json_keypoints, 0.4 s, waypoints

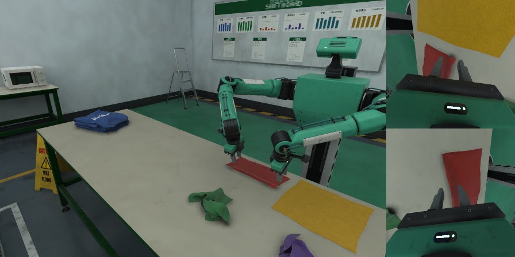R 613 -232 892, -36 -1 -93, -93 1 36, 35. L 611 5 893, -36 0 -93, 93 -1 -36, 37. Base. Camera 1498 296 1459, -67 -64 -37, -69 72 0
{"right": {"points": [656.3, -231.6, 1004.1, 639.1, -232.8, 882.1, 587.4, -232.2, 902.0]}, "left": {"points": [654.5, 5.6, 1005.4, 638.1, 5.0, 883.1, 584.6, 5.5, 903.6]}, "base": [0.0, 0.0, 0.000]}

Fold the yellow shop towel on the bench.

{"right": {"points": [616.4, -72.7, 1012.3, 626.3, -73.9, 889.2, 568.7, -72.2, 898.4]}, "left": {"points": [620.1, 171.2, 1013.9, 629.6, 170.1, 890.9, 573.0, 171.4, 899.8]}}
